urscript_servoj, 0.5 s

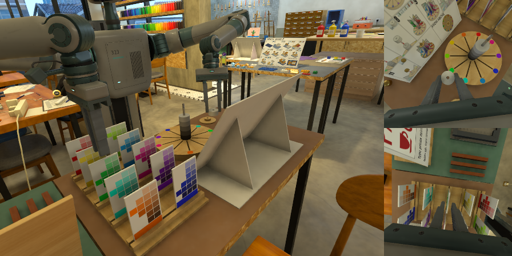R joints 110 57 -104 100 -79 91 133, 592 -378 168, -1 0 -100, -100 1 1, 21. L joints 108 42 -110 127 -99 59 43, 544 114 107, 26 -26 -93, -71 -70 0, 40. Torso joints 617. Base. Camera 1090 -546 431, -65 63 -43, 71 70 -6
servoj([1.9246, 0.9903, -1.8119, 1.7500, -1.3732, 1.5967, 2.3222]) # right
rq_move(213) # right
servoj([1.8904, 0.7276, -1.9207, 2.2208, -1.7256, 1.0308, 0.7443]) # left
rq_move(176) # left
set_torso([0.617])
set_base([0.000, 0.000, 0.0000])

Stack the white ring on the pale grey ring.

servoj([1.9253, 0.9894, -1.8114, 1.7497, -1.3724, 1.5973, 2.3229]) # right
servoj([2.0522, 0.4228, -1.7587, 2.1197, -1.4912, 1.1190, 0.9196]) # left
rq_move(196) # left
set_base([0.000, 0.000, 0.0003])
